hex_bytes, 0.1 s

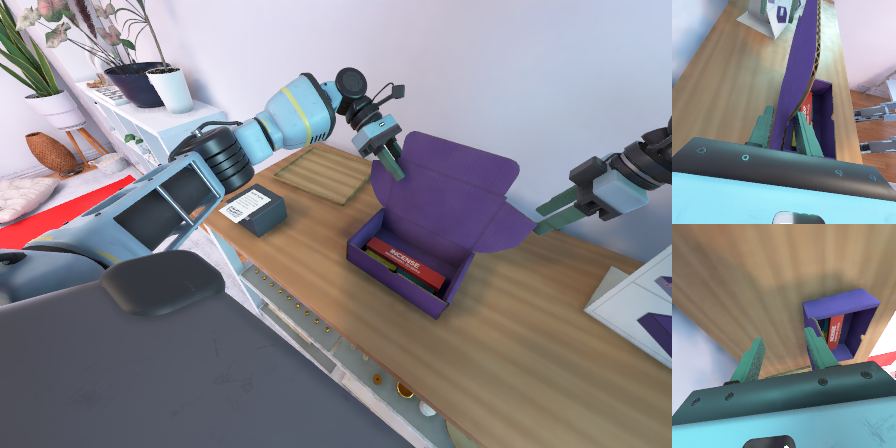R 391 295 301, -28 94 20, -64 -2 -77, 56. L 149 278 436, 60 61 -52, -64 -4 -77, 30. Base. Head 34 46. Camera 473, 0 72 70, 100 0 0

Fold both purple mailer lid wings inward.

8008008008008008007CE80A800807800800800BAD800800800800800
